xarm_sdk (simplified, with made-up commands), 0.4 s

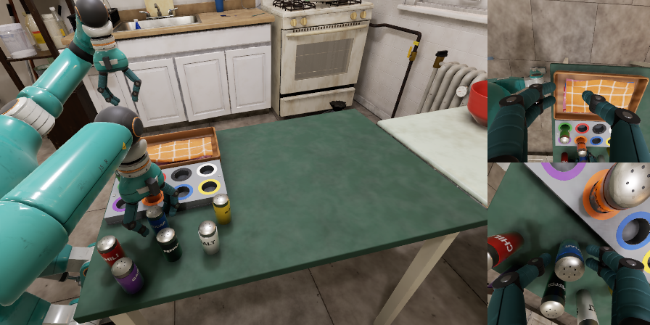R 475 -122 48, -1 0 -100, 71 71 0, 52, tips 0 -35 145, 12 34 146, -12 34 147. L 383 282 179, 0 0 -100, 100 1 0, 40, tips 0 29 145, 12 -28 147, -12 -28 146. Base. Camera 621 -524 480, 12 78 -61, 98 -20 -6
right.set_servo_cartesian([474.6, -121.8, 47.9, -179.8, -0.2, 134.9])
right.set_gripper_position(351)
right.move_thumb(0.0, -35.2, 145.5)
right.move_index(11.5, 34.0, 146.5)
right.move_middle(-11.5, 33.9, 147.0)
left.set_servo_cartesian([382.5, 281.8, 178.9, 179.8, 0.1, 90.3])
left.set_gripper_position(267)
left.move_thumb(0.0, 29.0, 145.4)
left.move_index(11.5, -27.5, 146.8)
left.move_middle(-11.5, -27.8, 146.4)
base.move(0.0, 0.0, 0.0)

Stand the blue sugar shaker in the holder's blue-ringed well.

right.set_servo_cartesian([474.5, -121.9, 47.8, -179.7, -0.2, 134.9])
right.set_gripper_position(277)
right.move_thumb(0.0, -30.2, 145.4)
right.move_index(11.5, 29.0, 146.5)
right.move_middle(-11.5, 28.0, 147.0)
left.set_gripper_position(270)
left.move_thumb(0.0, 29.3, 145.5)
left.move_index(11.5, -27.9, 146.9)
left.move_middle(-11.5, -28.3, 147.1)
base.move(0.0, 0.2, 0.0)
